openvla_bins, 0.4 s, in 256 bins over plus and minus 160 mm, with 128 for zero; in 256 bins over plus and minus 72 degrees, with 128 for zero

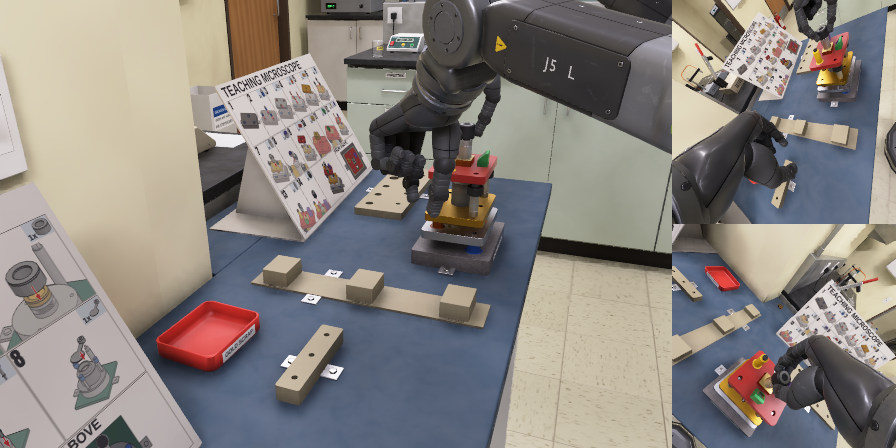R 203 -149 917, 1 92 39, -99 -4 13, 16, tips 14 30 124, 24 61 126, 6 63 125, -10 43 56, -22 42 51. L 97 -30 660, 3 92 40, 38 36 -85, 17, tips 15 -24 124, 15 -69 126, 6 -43 74, -10 -40 66, -21 -39 60. Base. Camera 439, -2 -92 -40

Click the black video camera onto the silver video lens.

128 130 129 128 128 128 5 128 128 128 128 128 128 128 128 128 128 128 128 128 128 128 128 128 128 128 128 128 45 128 128 128 128 128 128 128 128 128 128 128 128 128 128 128 128 128 128
